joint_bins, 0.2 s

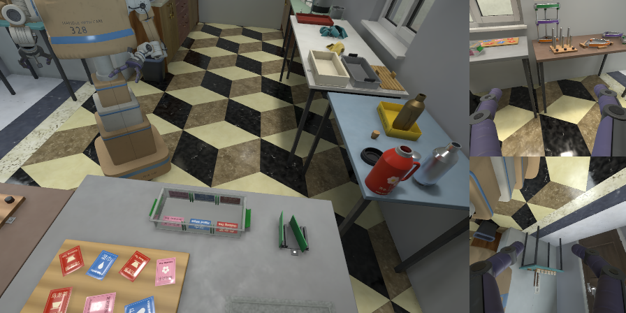R joints 128 36 -127 135 -67 51 -101, 143 -292 989, -64 -10 -77, 15 -99 0, 67, tips 0 -42 146, 0 42 146. L joints -8 15 -14 135 -40 -35 121, 362 53 947, 66 -70 -26, -73 -68 0, 126, tips 0 74 146, 0 -74 146. Torso joints 483. Base. Camera 1610 -76 1552, -58 40 -71, 51 86 6

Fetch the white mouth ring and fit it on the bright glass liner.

128 128 128 128 128 128 128 137 128 128 128 128 128 128 128 128 128 128 128 128 128 255 128 128 128 128 128 128 128 120 126 127
